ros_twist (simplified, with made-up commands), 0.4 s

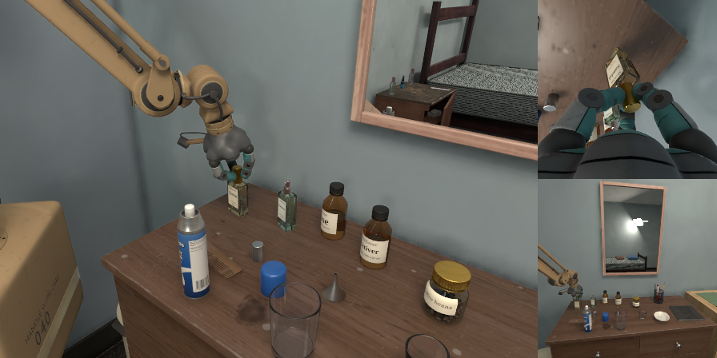R 556 168 121, 25 20 -95, 72 61 32, 15, tips 0 -15 116, 17 10 122, -17 10 122. Camera 497 -667 501, 15 89 -43, 99 -16 1

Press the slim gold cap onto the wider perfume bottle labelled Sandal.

twist: {linear: {x: 0.001, y: 0.000, z: -0.026}, angular: {x: 0.00, y: 0.00, z: 0.00}}
gripper: {position: 0.000}
thumb: {thumb_x: 0.000, thumb_y: -0.020, thumb_z: 0.021}
index: {index_x: 0.033, index_y: 0.017, index_z: 0.049}
middle: {middle_x: -0.032, middle_y: 0.018, middle_z: 0.049}
